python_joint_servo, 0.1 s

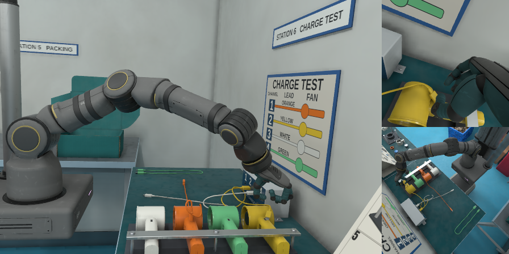R joints 1 56 -45 63 -108 -56 148, 638 -171 93, 1 36 -93, 95 -29 -10, 10, tips 14 24 90, 15 56 91, 5 36 62. Torso joints 445. Base. Camera 345 -799 356, 15 98 -14, 99 -14 5
arm.servo_j([0.023, 0.978, -0.780, 1.095, -1.892, -0.972, 2.585])
arm.gripper.move(0.010)
arm.move_thumb(0.014, 0.024, 0.090)
arm.move_index(0.015, 0.056, 0.091)
arm.move_middle(0.005, 0.036, 0.062)
torso.move(0.445)
base.move(0.000, 0.000, 0.000)

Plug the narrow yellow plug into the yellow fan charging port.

arm.servo_j([-0.008, 0.994, -0.793, 1.136, -1.884, -0.933, 2.707])
arm.move_thumb(0.014, 0.023, 0.091)
arm.move_index(0.014, 0.055, 0.092)
arm.move_middle(0.005, 0.036, 0.063)
